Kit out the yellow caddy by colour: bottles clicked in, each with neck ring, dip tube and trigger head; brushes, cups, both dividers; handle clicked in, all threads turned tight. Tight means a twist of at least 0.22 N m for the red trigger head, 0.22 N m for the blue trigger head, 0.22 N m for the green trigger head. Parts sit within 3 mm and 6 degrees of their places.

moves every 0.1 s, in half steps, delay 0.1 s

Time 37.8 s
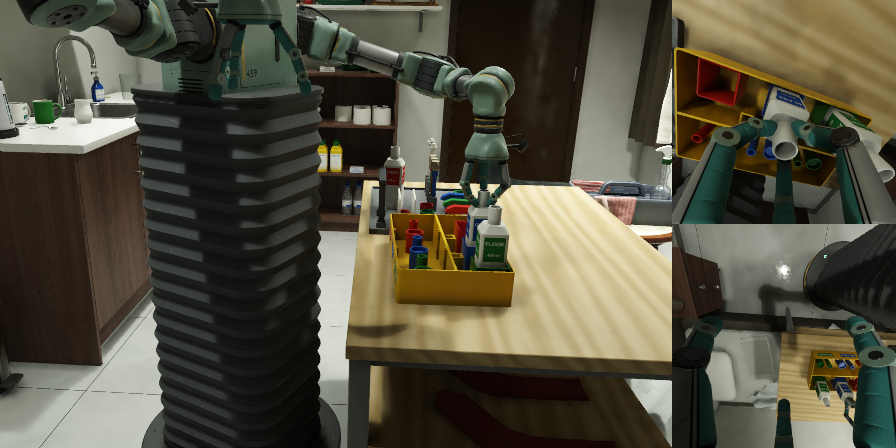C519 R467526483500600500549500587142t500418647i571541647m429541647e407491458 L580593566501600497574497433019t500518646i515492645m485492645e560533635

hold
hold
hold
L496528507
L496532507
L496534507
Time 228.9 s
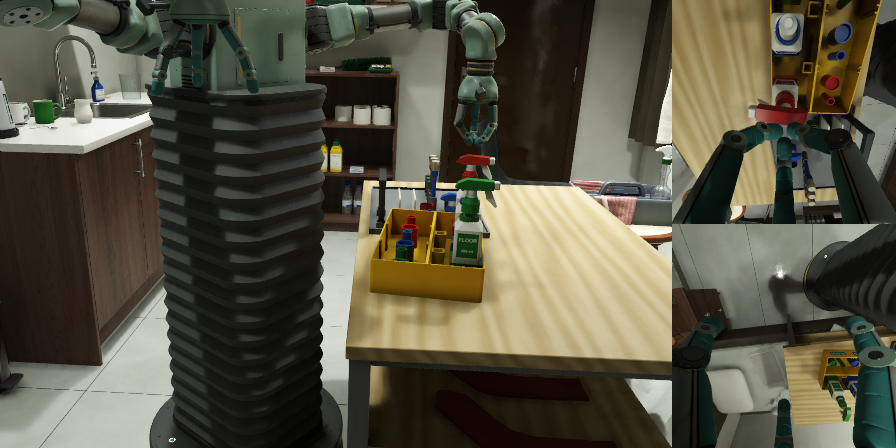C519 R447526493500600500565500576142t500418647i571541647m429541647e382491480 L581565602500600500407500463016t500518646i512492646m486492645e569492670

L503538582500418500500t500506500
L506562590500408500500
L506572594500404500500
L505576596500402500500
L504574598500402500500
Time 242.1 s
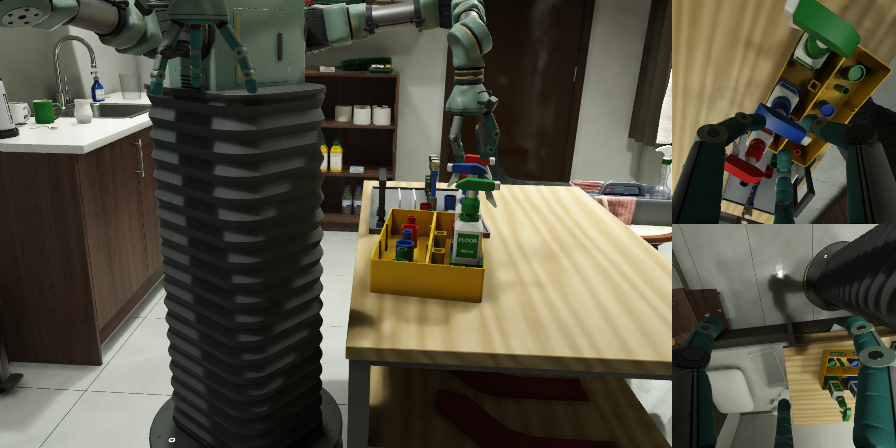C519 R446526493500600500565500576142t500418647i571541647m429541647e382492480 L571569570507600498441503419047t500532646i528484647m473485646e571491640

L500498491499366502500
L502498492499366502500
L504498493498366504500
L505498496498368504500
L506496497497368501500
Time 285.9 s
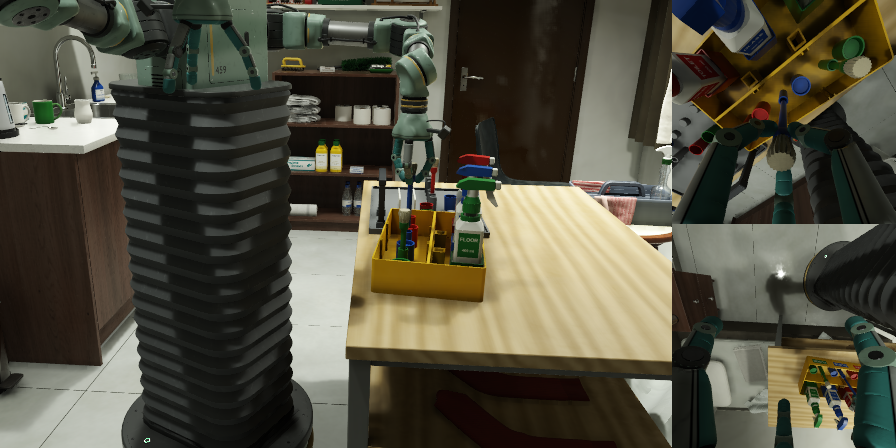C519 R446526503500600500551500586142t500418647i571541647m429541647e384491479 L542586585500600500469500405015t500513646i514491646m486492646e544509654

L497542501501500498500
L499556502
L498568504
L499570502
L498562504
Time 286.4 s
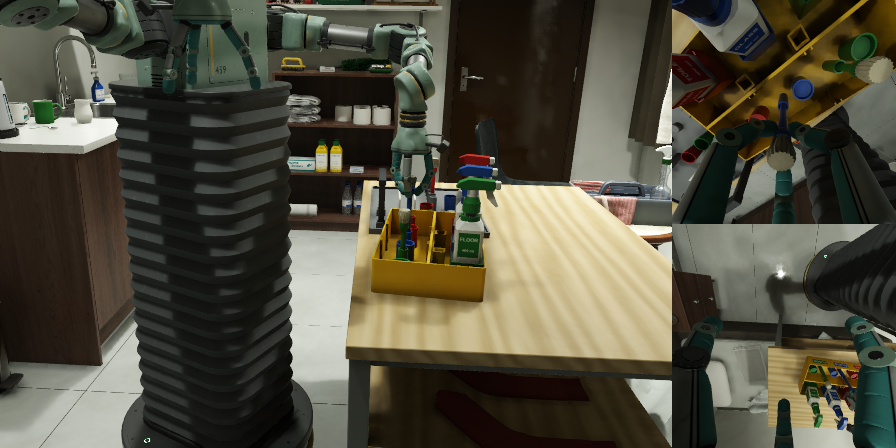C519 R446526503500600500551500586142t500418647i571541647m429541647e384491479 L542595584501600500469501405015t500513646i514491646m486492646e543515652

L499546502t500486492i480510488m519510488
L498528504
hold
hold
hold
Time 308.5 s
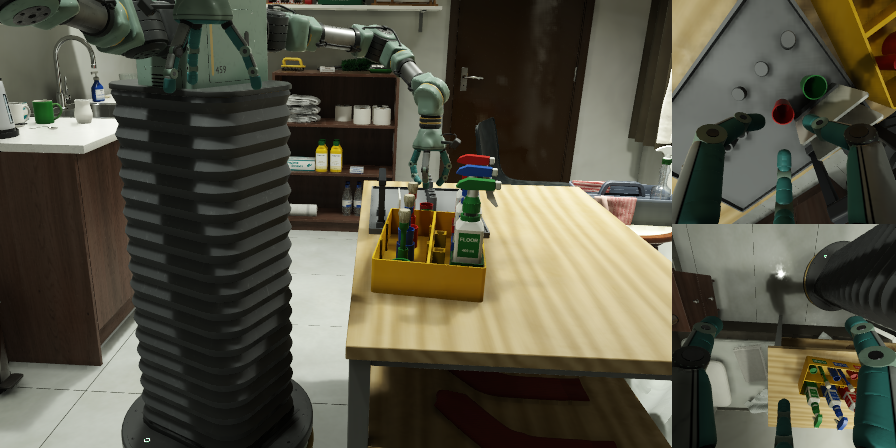C519 R446526503500600500551500586142t500418647i571541647m429541647e384491479 L564608656501600494469495405049t500533646i528483647m472484646e529515712

L497524501
hold
hold
hold
hold
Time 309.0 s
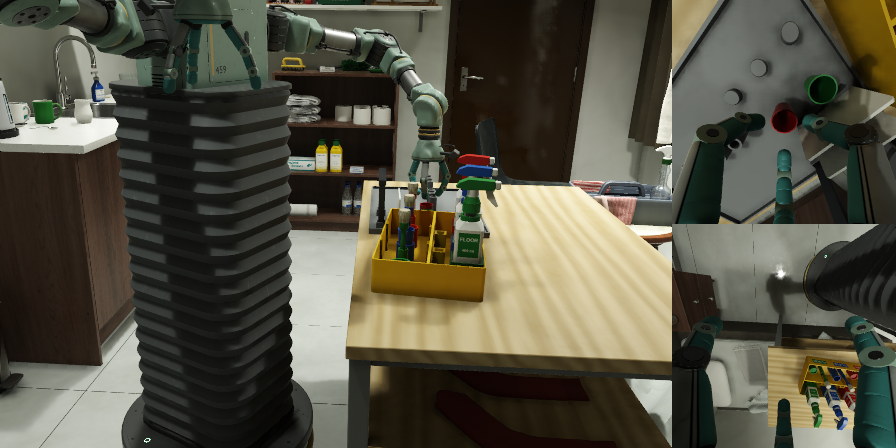C519 R446526503500600500551500586142t500418647i571541647m429541647e384491479 L564613656501600494469495405049t500533646i528483647m472484646e529519711

hold
L498498499
L499498497
hold
hold
L497498501
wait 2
L497516501
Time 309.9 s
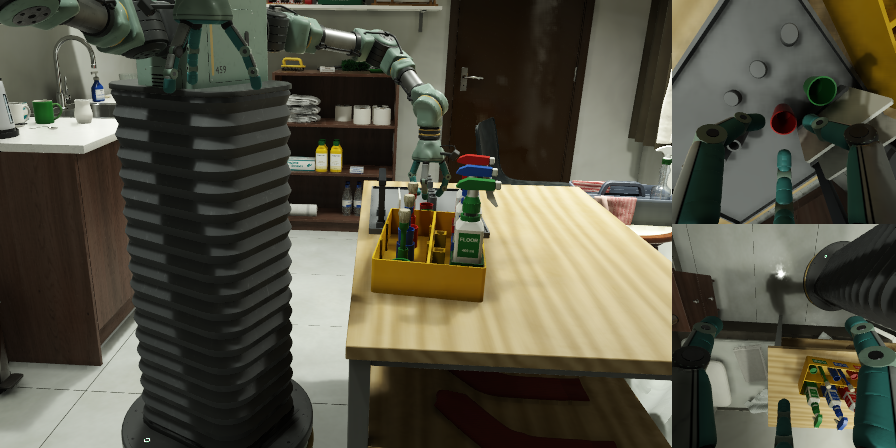C519 R446526503500600500551500586142t500418647i571541647m429541647e384491479 L564614656501600494469495405049t500533646i528483647m472484646e530519710

L497534501
L497550501
L497548501t500497500i496502500m504502500
L497534501t500496500i496503500
L499518502t500496500i496503500m504502500
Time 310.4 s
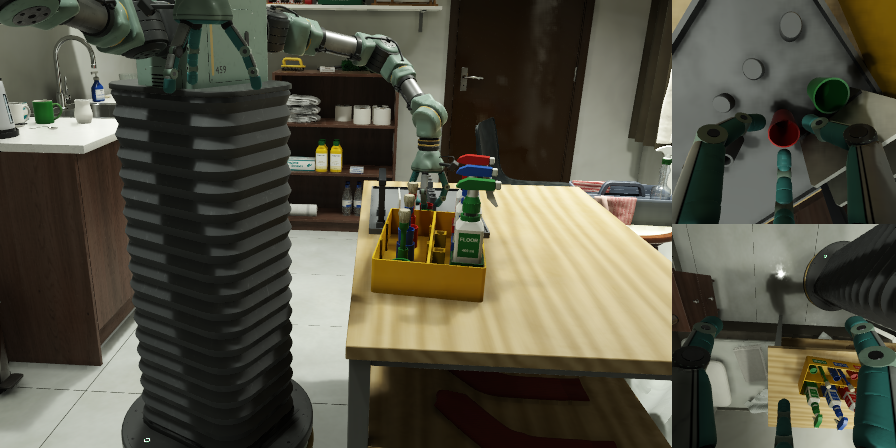C519 R446526503500600500551500586142t500418647i571541647m429541647e384491479 L564622656501600494469495405046t500531646i527484647m473485646e530522708

Lt500496500i496503500m504502500
L497500501t500496500i495502500m504502500
L497500501t500496500i495502500m504502500
Lt500496500i495502500m504502500
Lt500501500i499501499m501500499
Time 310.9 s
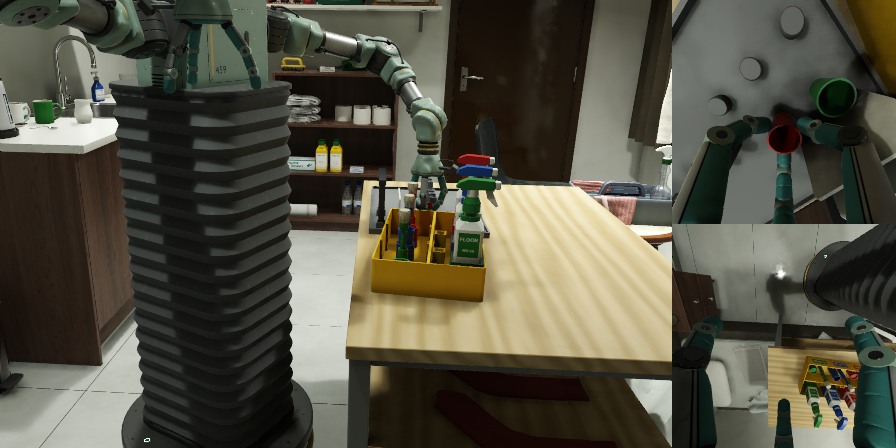C519 R446526503500600500551500586142t500418647i571541647m429541647e384491479 L564624656502600494469495405034t500525646i521488647m478488647e530524707

Lt500497499i495503498m505503498
Lt500494497i491506495m509505496
Lt500491497i489506495m511506496
hold
L498480499
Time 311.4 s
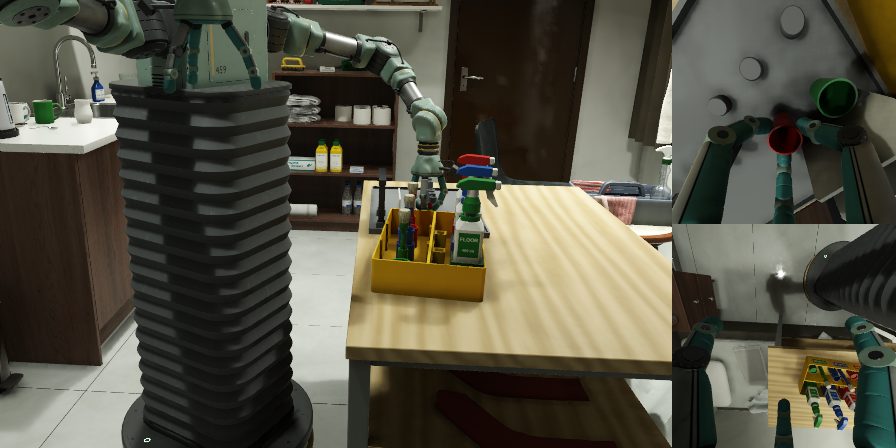C519 R446526503500600500551500586142t500418647i571541647m429541647e384491479 L564624656501600494469495405031t500524646i520489646m480488646e530524707

L498452499
L498418499
L498388499
L496368495
L494356490500502500500e491440525
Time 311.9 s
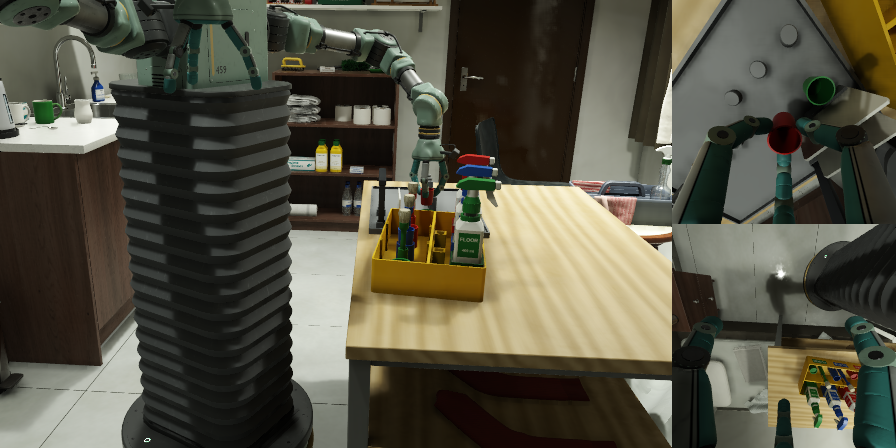C519 R446526503500600500551500586142t500418647i571541647m429541647e384491479 L564610656502600494469495405031t500524646i520489646m480488646e529519711

L486368467500506500500e503446504
L472396430500510500500e522456471
L460426394502516501500e539470437
L453446369502518501500
L451452360502520501500
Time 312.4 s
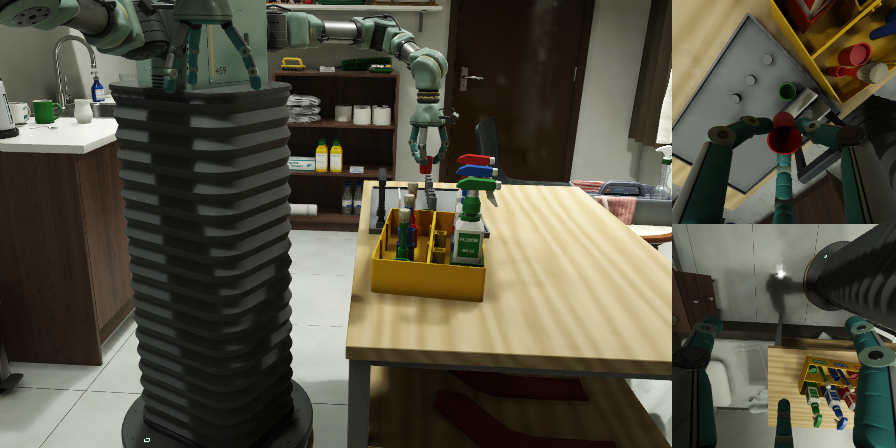C519 R446526503500600500551500586142t500418647i571541647m429541647e384492479 L559587643502600494463495407031t500524646i520489646m480488646e531508710

L450456357500520500500
L449458359500520500500
L449458360499520502500
L454490379499516502500
L467548414497512501500
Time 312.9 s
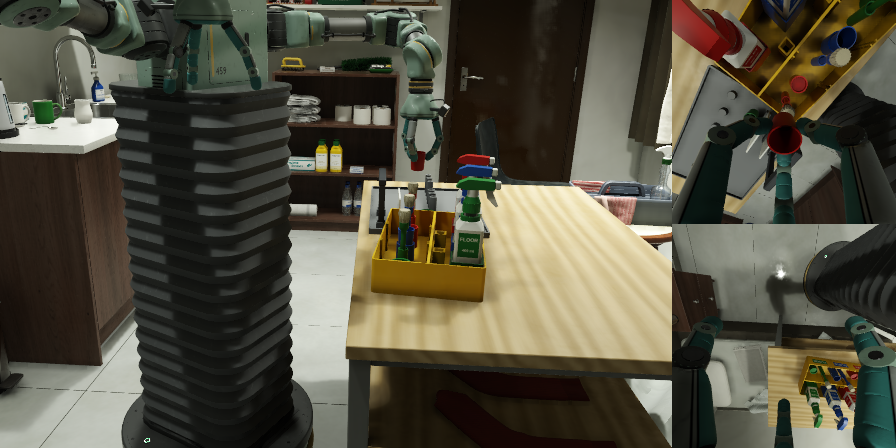C519 R446526503500600500551500586142t500418647i571541647m429541647e384492479 L549578612500600495449496414031t500524646i520489646m480488646e541504686

L480608453
L492640482
L497638496
L499618502
L499580502
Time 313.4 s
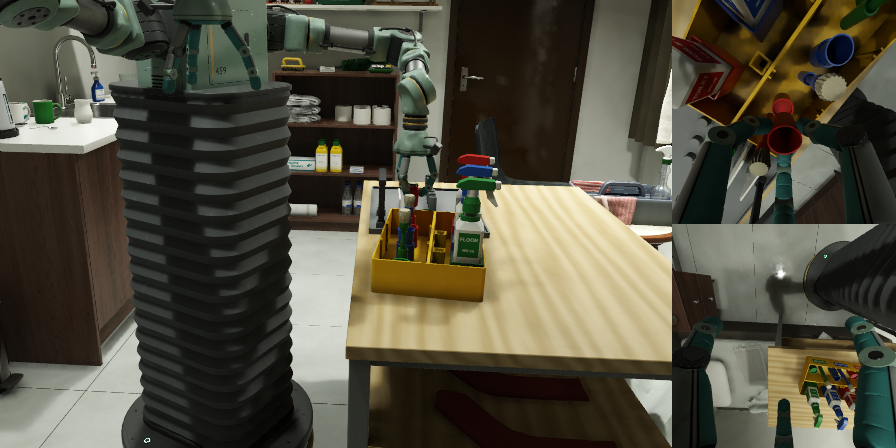C519 R446526503500600500551500586142t500418647i571541647m429541647e384492479 L546601603500600494446495416031t500524646i520489646m480488646e543517673

L497542501m510507495
hold
hold
hold
hold
Lt500495498i493503498m506504497
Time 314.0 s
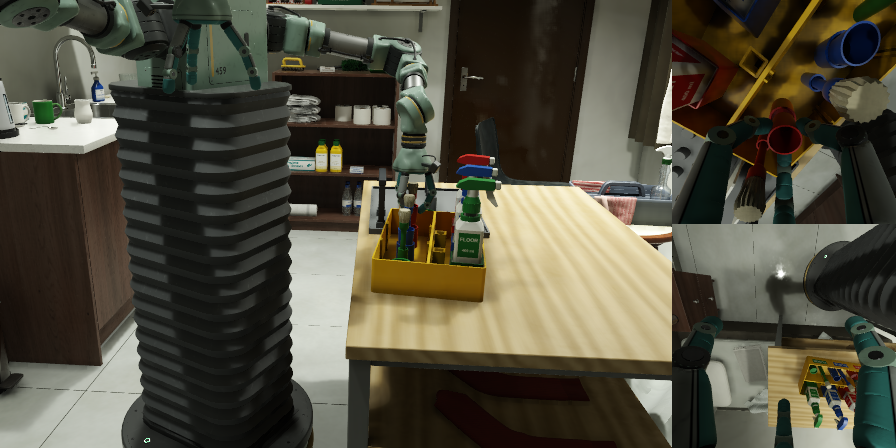C519 R446526503500600500551500586142t500418647i571541647m429541647e384492479 L546609602500600494446495416031t500524646i520489646m480489646e542523671

hold
L500496504
Lm507504497
hold
L498498504
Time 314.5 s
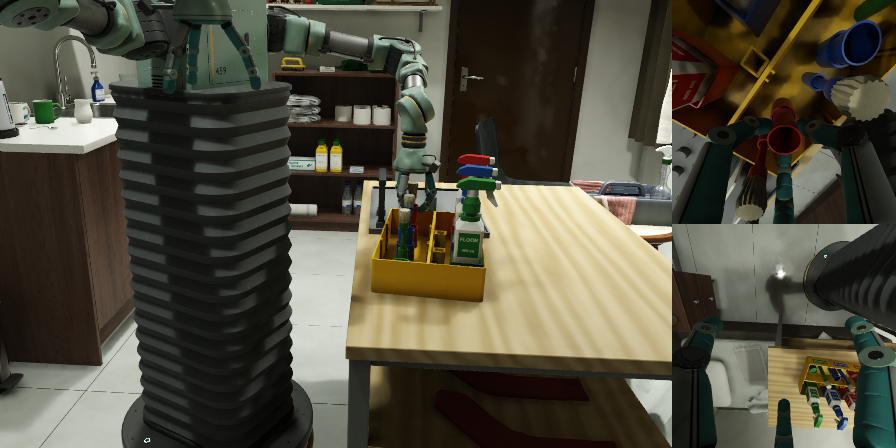C519 R446526503500600500551500586142t500418647i571541647m429541647e384492479 L546609603500600494446495416031t500524646i520488647m479488646e542523672

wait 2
L499508502501500498500
L499518502
L499528502
L499530502
hold
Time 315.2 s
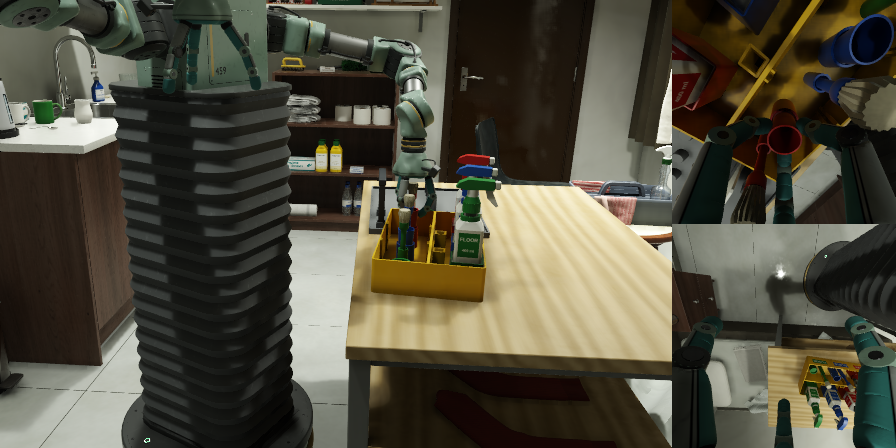C519 R446526503500600500551500586142t500418647i571541647m429541647e384492479 L546612603501600494446496416031t500524646i520488647m479488646e542525671

L499510502
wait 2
L498498504t500496499i495503498m505503498
Lt500499499i498501499m502501499
L498496504t500501500i501500500m499500500
L499490502
L499466502t500501500i501499500m499499500
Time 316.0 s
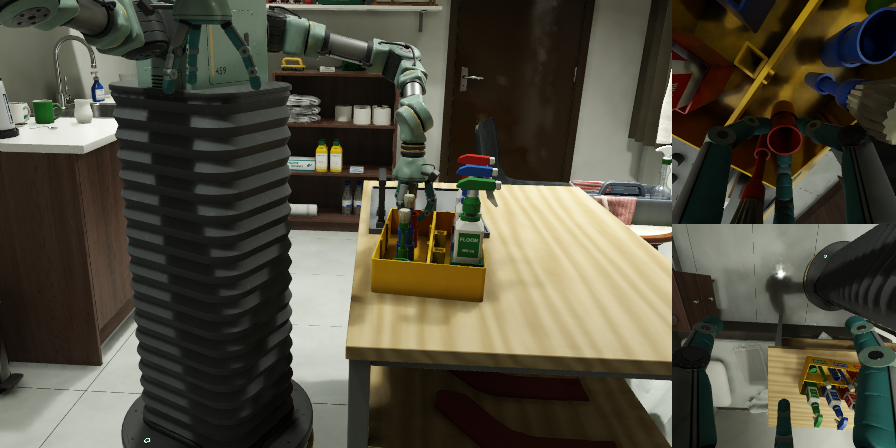C519 R446526503500600500551500586142t500418647i571541647m429541647e384492479 L546614603501600494446496416033t500525646i521488647m478488646e542526670

L499436502t500503500i502498500m498498500
L499398502t500507500i507496500m494496500
L499376506
L502362513
L507366524501500503500
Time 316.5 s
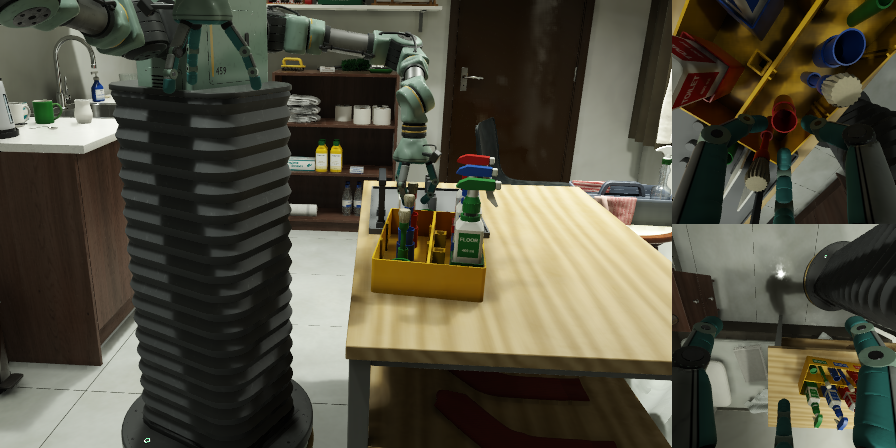C519 R446526503500600500551500586142t500418647i571541647m429541647e384492479 L546600603501600494446496416046t500532646i526485647m473485646e543518673

L524400556500500509500
L538446589501500514500
L554498618501500519500
L559532630500500521500
L559558630500500521500
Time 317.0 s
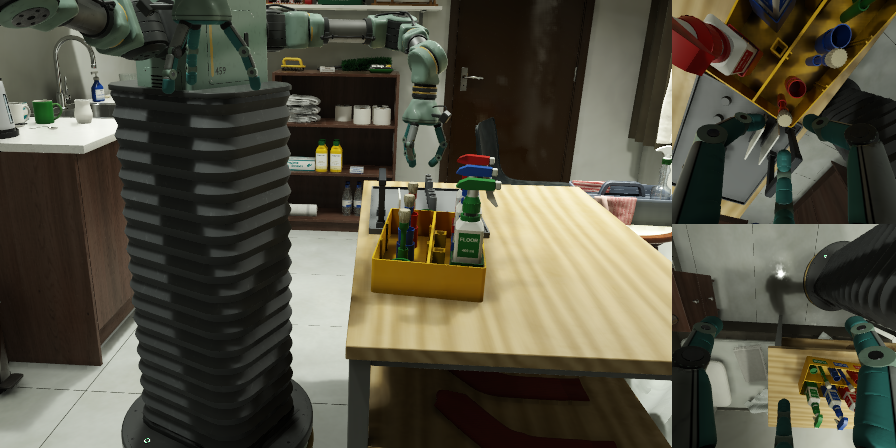C519 R445526503500600500551500586142t500418647i571541647m429541647e384492479 L552582616495600494446492416049t500533646i528484647m472484646e541507687

L553574620499500518500
L540600590500502512500
L524622556501502507500
L509622525
L501602510
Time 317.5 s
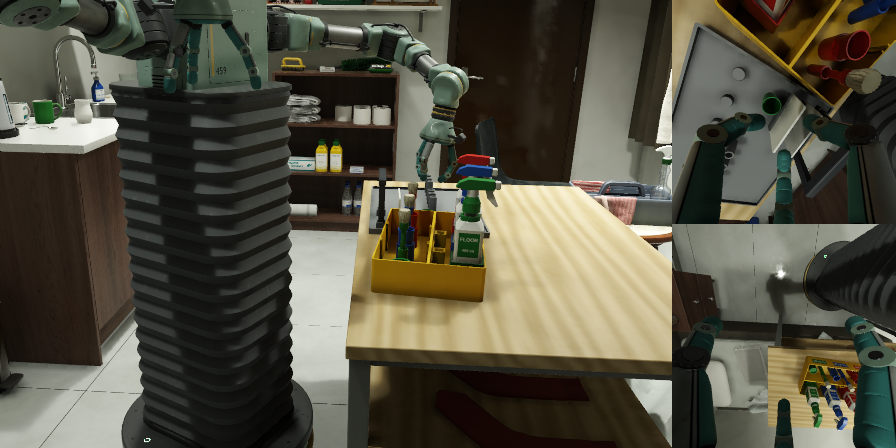C519 R446526503500600500551500586142t500418647i571541647m429541647e384492479 L562600639482598494448485416049t500533646i528484647m472484646e537515697

L500560504
hold
hold
hold
L497498501
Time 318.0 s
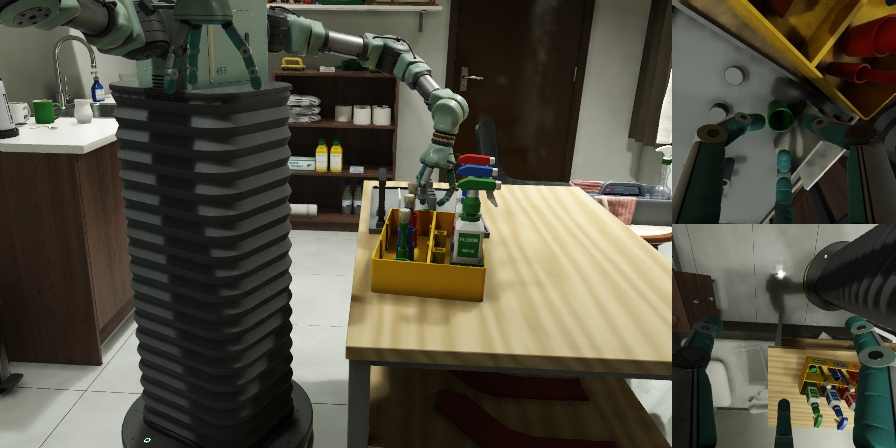C519 R446526503500600500551500586142t500418647i571541647m429541647e384492479 L562614640482598495447485416049t500533646i528484647m472484646e537522694

hold
hold
L498498499
L496498498
hold
hold
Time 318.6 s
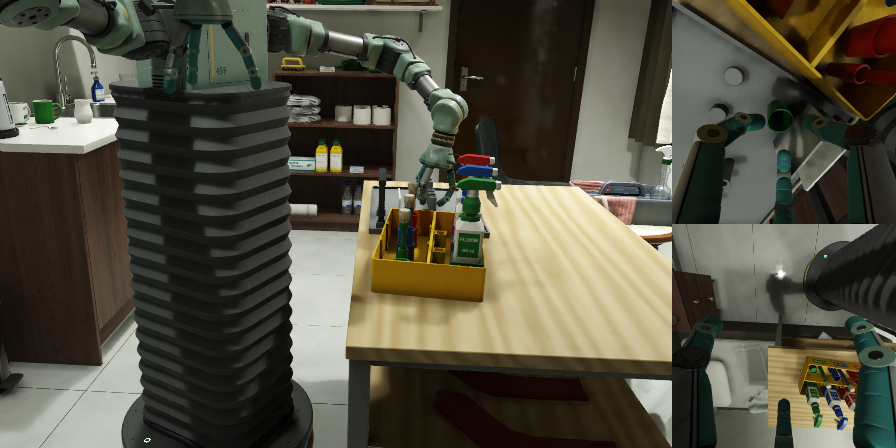C519 R446526503500600500551500586142t500418647i571541647m429541647e384492479 L562614639482598495447486416049t500533646i528484647m472484646e537522694

hold
L499516502
L499534502
L499550502
L498550499t500497501i496502500m503502501
L497536501t500496501i495503500
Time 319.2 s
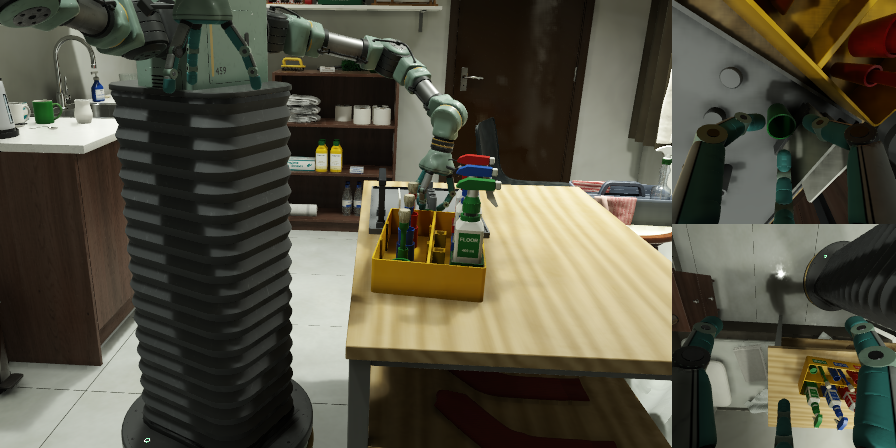C519 R446526503500600500551500586142t500418647i571541647m429541647e384492479 L562619639482598495447486416049t500533646i528484647m472484646e537525693

L499518502t500496500m504502500
Lt500494500i495503500m505503500
L497500501t500494500i495503500m505503500
Lt500495500i495503500m505503500
Lt500494500i495503500m505503500
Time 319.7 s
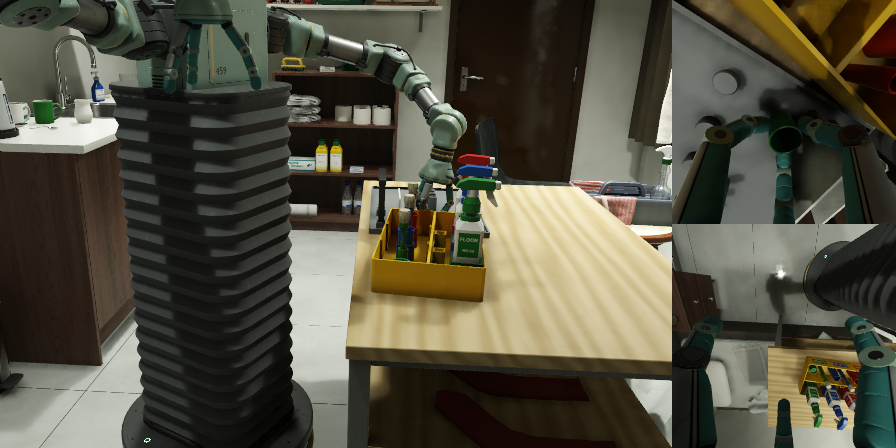C519 R446526503500600500551500586142t500418647i571541647m429541647e384492479 L562624639482598494447486416035t500525647i522487647m477487647e537528691

Lt500497498i496502498m504502498
Lt500494497i492505496m508505496
Lt500491496i488507494m512507494
hold
hold
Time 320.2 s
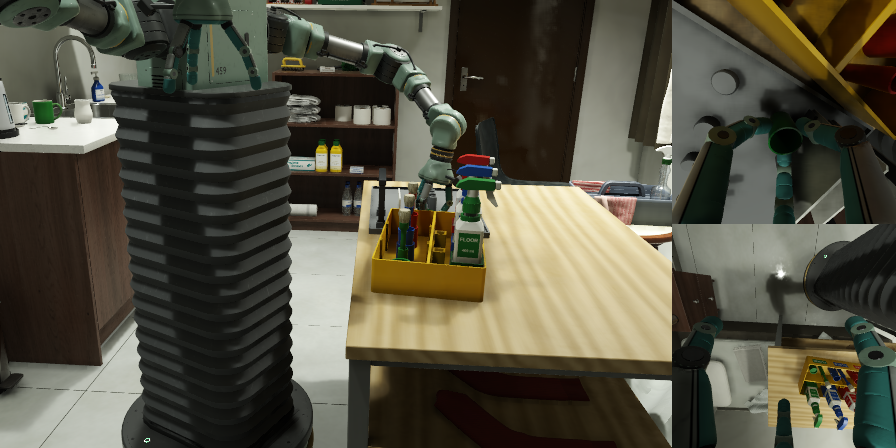C519 R446526503500600500551500586142t500418647i571541647m429541647e384492479 L562624639482598495447486416031t500524646i520488647m479488647e537528691

L499496502
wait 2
L497466501
L498434499500498500500e507458508
L499394490e506440515
L497376480500496500500e508432511
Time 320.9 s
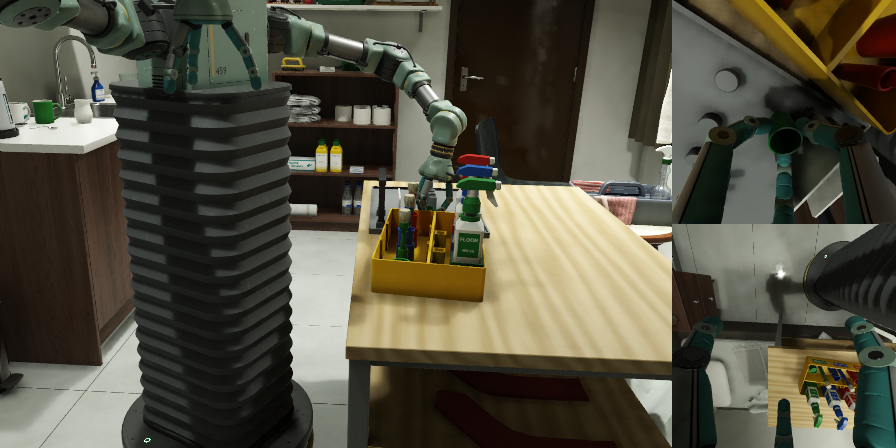C519 R446526503500600500551500586142t500418647i571541647m429541647e384492479 L562620639482598494447486416031t500523646i520488647m479488647e537526692

L494366460500494500500
L492372443500492500500
L490380417500488500500
L491390395500484500500
L488410375502482501500
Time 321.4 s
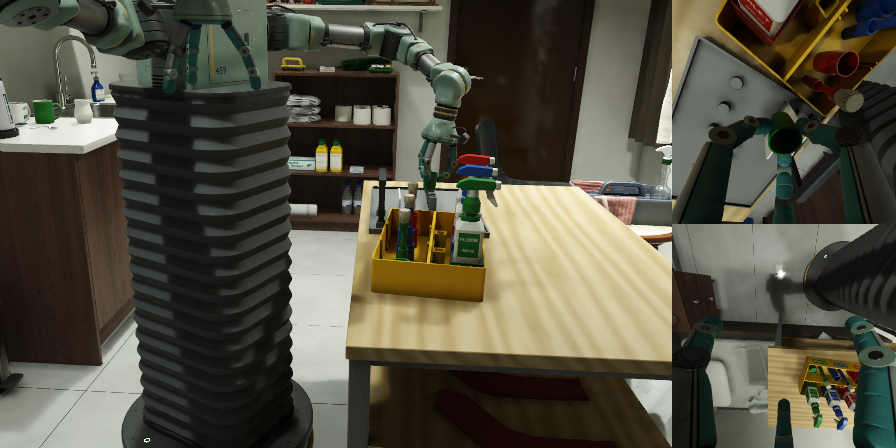C519 R446526503500600500551500586142t500418647i571541647m429541647e384492479 L562593630483598493452486414031t500523646i520488647m479488647e539512692

L488428364502480501500
L486446354500478500500
L485460348500476500500
L482468345498476499500
L478472344498478499500
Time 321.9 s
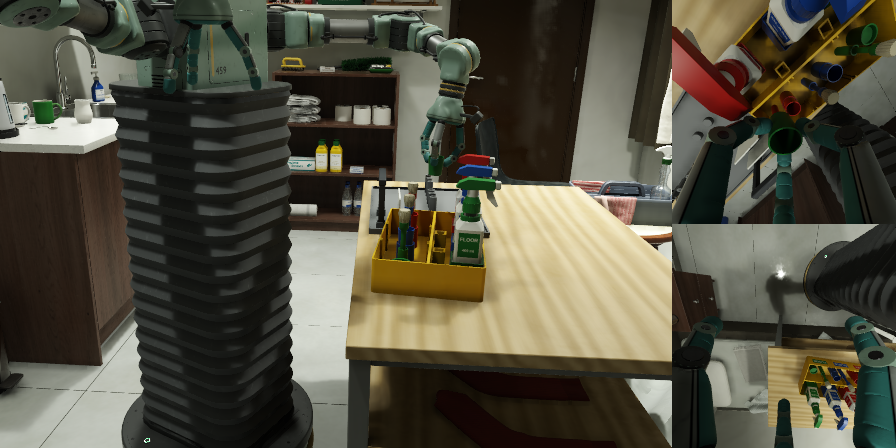C519 R446526503500600500551500586142t500418647i571541647m429541647e384492479 L560578600484598492465486407031t500523646i520488647m479488647e544506670

L472474346498478499500
L464474348500476500500
L452474353500476500500
L437478361498476499500
L416496382498478499500
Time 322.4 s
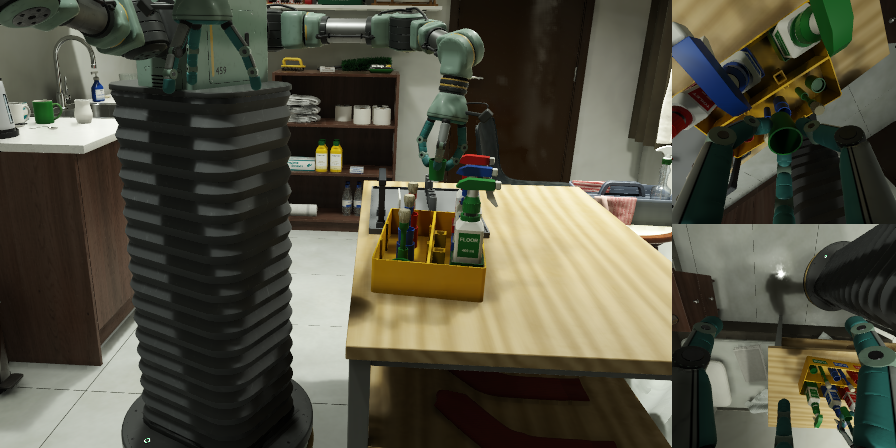C519 R446526503500600500551500586142t500418647i571541647m429541647e384492479 L554573566485598489482487402031t500523646i520488647m479488647e542505640

L402524403498482499500
L413570434497486501500
L435612460497490501500
L463642480
L480648491
